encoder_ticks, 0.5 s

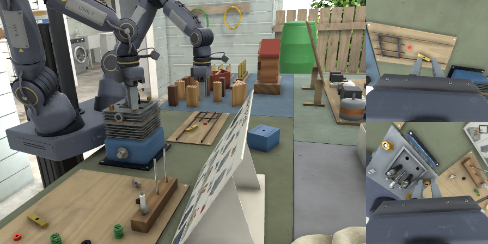R joints -18 18 12 115 -24 60 165, 354 -89 203, 0 0 -100, 87 -50 0, 20. L joints 12 25 16 104 -32 57 -147, 446 243 154, 0 0 -100, 22 -98 0, 26. Torso joints 524. Base. Camera 926 -806 462, -45 82 -34, 88 47 -5
1840,2257,2186,3353,1771,2735,3922,20,2190,2332,2227,3229,1682,2700,380,26,524,0,0,2048

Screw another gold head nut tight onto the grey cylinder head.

1864,2261,2216,3352,1762,2738,3741,20,2190,2332,2227,3229,1682,2700,380,26,524,0,0,2048
